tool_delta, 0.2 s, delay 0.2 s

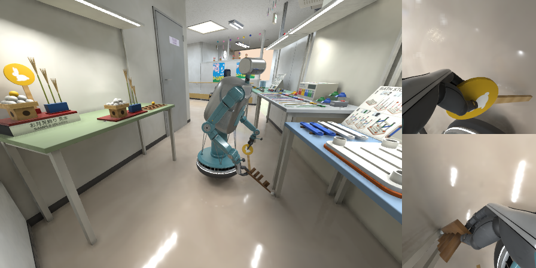R 373 732 999, 88 42 22, -38 91 -19, 8, tips 15 37 124, 20 61 125, 3 60 125. L 537 795 1527, -52 65 -55, 2 -64 -77, 3, tips 15 -36 124, 22 -54 125, 4 -54 126. Base. Camera 1036, -1 37 93, 100 1 0

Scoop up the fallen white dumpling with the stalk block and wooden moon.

R501488491502500500492t502529486i500485494m501486494 L500500500500500500497t503477491i498515493m500508496 B500500500
